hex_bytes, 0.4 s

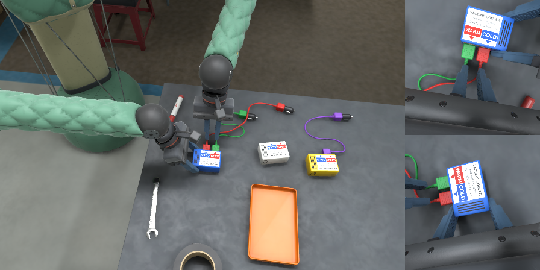R -18 811 426, 50 87 -5, -10 0 -100, 55. L 31 793 500, -3 94 -33, -100 0 9, 17. Camera 831, 0 85 53, 100 0 0

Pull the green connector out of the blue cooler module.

8008008058008008009888017658C27FC81B7FCD7D
